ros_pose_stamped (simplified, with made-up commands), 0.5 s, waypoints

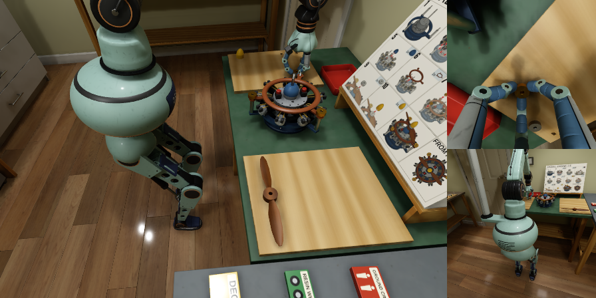R 511 46 836, -1 0 -100, -24 97 0, 20, tips 0 -17 146, 16 9 146, -15 9 145. Base. Camera 204 -758 1342, 2 67 -74, 100 -8 -4
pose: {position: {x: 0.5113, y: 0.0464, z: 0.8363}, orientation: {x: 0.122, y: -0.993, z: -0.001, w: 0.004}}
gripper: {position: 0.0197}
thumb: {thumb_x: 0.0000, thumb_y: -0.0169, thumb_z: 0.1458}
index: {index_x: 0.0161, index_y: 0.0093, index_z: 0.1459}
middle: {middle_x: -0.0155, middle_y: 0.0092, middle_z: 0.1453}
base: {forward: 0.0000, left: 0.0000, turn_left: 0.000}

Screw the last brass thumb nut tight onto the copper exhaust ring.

pose: {position: {x: 0.4931, y: -0.0259, z: 0.9184}, orientation: {x: 0.423, y: -0.906, z: 0.000, w: 0.004}}
gripper: {position: 0.0044}
thumb: {thumb_x: 0.0000, thumb_y: 0.0023, thumb_z: 0.1352}
index: {index_x: -0.0077, index_y: -0.0048, index_z: 0.1302}
middle: {middle_x: 0.0065, middle_y: -0.0036, middle_z: 0.1308}
base: {forward: -0.0001, left: 0.0000, turn_left: 0.000}
